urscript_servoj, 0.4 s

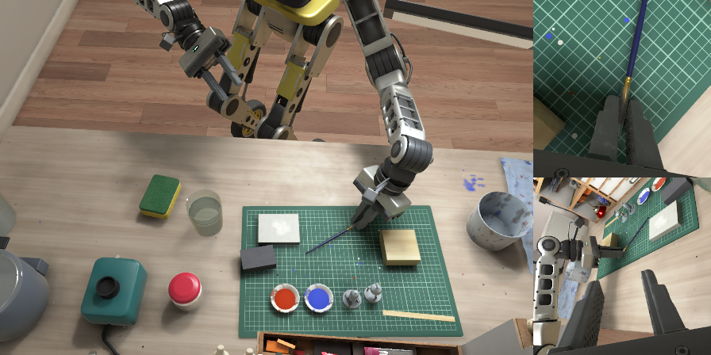R joints 73 9 -85 91 -117 23 -123, 439 226 194, 21 92 -34, 63 -39 -67, 36. L joints 20 47 22 62 49 -89 126, 435 596 18, 36 -12 -93, -33 -94 -1, 8. Torso joints 331. Camera 892 708 832, -42 -35 -83, -64 77 0
servoj([1.2760, 0.1495, -1.4880, 1.5917, -2.0469, 0.3987, -2.1482]) # right
rq_move(171) # right
servoj([0.3531, 0.8231, 0.3899, 1.0850, 0.8529, -1.5570, 2.2066]) # left
rq_move(235) # left
set_torso([0.331])

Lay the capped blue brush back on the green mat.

servoj([0.3549, 0.8220, 0.3890, 1.0835, 0.8529, -1.5564, 2.2049]) # left
rq_move(194) # left
